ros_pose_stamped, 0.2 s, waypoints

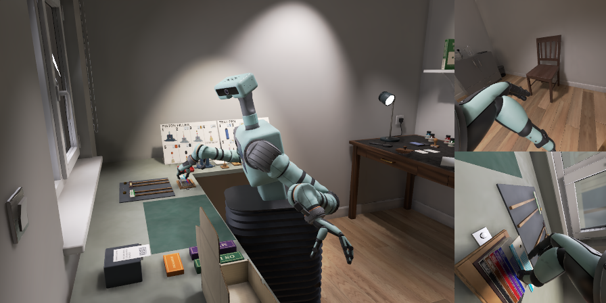R 411 -404 41, 10 -41 -90, 98 19 2, 14, tips 12 21 104, 12 58 105, 5 38 52. L -48 628 116, 23 52 -82, 91 -42 -2, 81, tips 13 10 103, 18 -89 104, 3 -90 105. Base. Camera 316 1463 649, -9 -97 -24, -100 9 -2
right_pose: {position: {x: 0.4109, y: -0.4038, z: 0.0412}, orientation: {x: 0.621, y: 0.752, z: -0.130, w: 0.176}}
right_gripper: {position: 0.0145}
right_thumb: {thumb_x: 0.0123, thumb_y: 0.0209, thumb_z: 0.1042}
right_index: {index_x: 0.0122, index_y: 0.0583, index_z: 0.1050}
right_middle: {middle_x: 0.0054, middle_y: 0.0376, middle_z: 0.0523}
left_pose: {position: {x: -0.0482, y: 0.6278, z: 0.1161}, orientation: {x: -0.806, y: -0.510, z: -0.247, w: 0.169}}
left_gripper: {position: 0.0806}
left_thumb: {thumb_x: 0.0127, thumb_y: 0.0103, thumb_z: 0.1033}
left_index: {index_x: 0.0178, index_y: -0.0890, index_z: 0.1043}
left_middle: {middle_x: 0.0034, middle_y: -0.0895, middle_z: 0.1052}
base: {forward: 0.0000, left: 0.0000, turn_left: 0.000}

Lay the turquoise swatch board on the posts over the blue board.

right_gripper: {position: 0.0000}
right_thumb: {thumb_x: 0.0127, thumb_y: 0.0339, thumb_z: 0.1011}
right_index: {index_x: 0.0140, index_y: 0.0458, index_z: 0.1020}
right_middle: {middle_x: 0.0054, middle_y: 0.0376, middle_z: 0.0522}
left_thumb: {thumb_x: 0.0127, thumb_y: 0.0102, thumb_z: 0.1033}
left_middle: {middle_x: 0.0034, middle_y: -0.0894, middle_z: 0.1053}
